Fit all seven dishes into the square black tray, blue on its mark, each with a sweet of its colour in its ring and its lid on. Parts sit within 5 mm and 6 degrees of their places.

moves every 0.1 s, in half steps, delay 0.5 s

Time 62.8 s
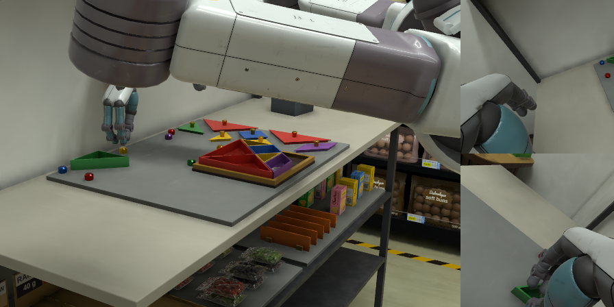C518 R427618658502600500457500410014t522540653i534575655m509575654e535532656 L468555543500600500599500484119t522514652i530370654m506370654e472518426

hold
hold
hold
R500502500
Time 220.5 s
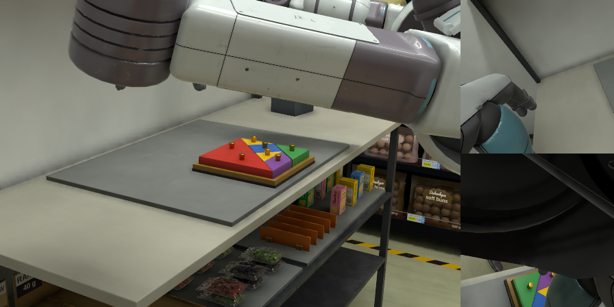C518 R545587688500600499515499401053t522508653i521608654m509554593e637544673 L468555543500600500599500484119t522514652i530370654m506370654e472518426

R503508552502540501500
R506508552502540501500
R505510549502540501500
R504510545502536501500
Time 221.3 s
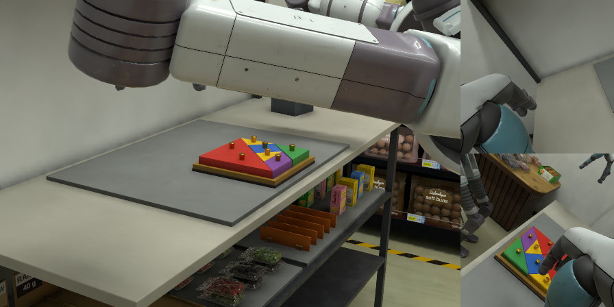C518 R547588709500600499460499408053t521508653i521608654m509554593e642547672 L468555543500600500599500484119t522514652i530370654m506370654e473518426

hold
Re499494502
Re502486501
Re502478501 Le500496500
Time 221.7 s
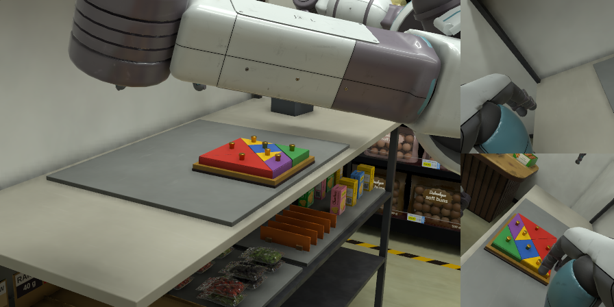C518 R548590714500600500447500415053t521508653i521608654m509554593e643547671 L468555543500600500599500484119t522514652i530370654m506370654e473518426

hold
Re501480498
R498496499500500500500
R500500500e500478500
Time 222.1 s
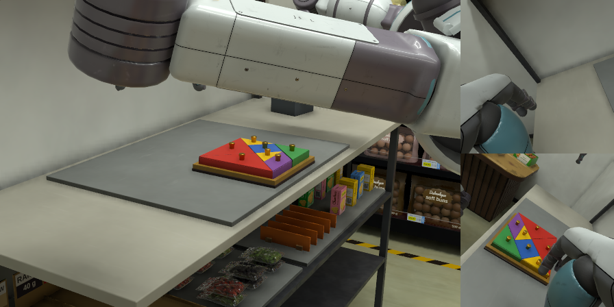C518 R548589714499600500447500415053t521508653i521608654m509554593e644546671 L468555543500600500599500484119t522514652i530370654m506370654e473517426

Re500480500
hold
hold
hold
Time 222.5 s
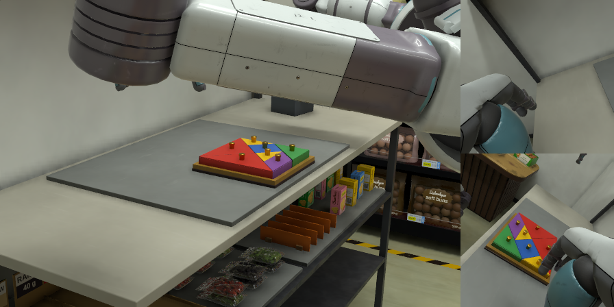C518 R548589714500600500447500415053t521508653i521608654m509554593e644542671 L468555543500600500599500484119t522514652i530370654m506370654e473517426

hold
hold
hold
hold
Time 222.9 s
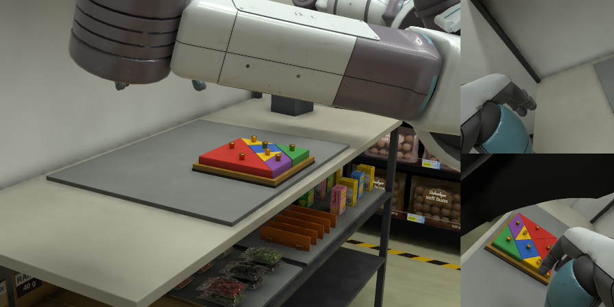C518 R548590714500600500447500415053t521508653i521608654m509554593e644540671 L468555543500600500599500484119t522514652i530370654m506370654e473517426

hold
hold
hold
hold
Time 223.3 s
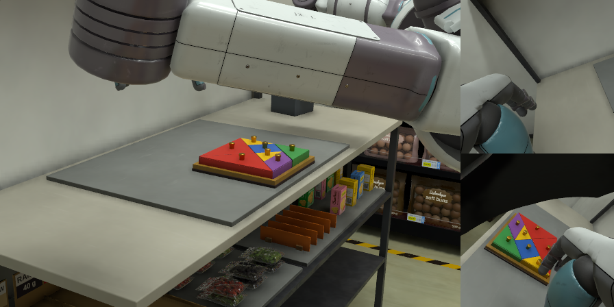C518 R548590714500600500447500415053t521508653i521608654m509554593e644540671 L468555543500600500599500484119t522514652i530370654m506370654e473517426

hold
hold
hold
hold
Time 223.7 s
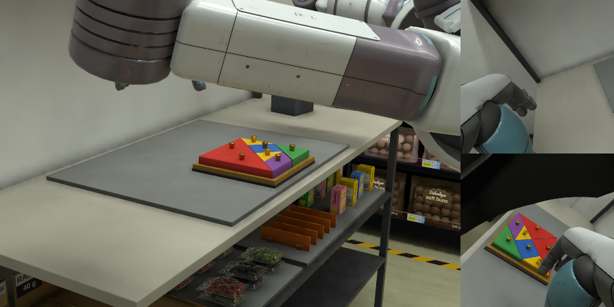C518 R548590714500600500447500415053t521508653i521608654m509554593e644540671 L468555543500600500599500484119t522514652i530370654m506370654e473517426

done
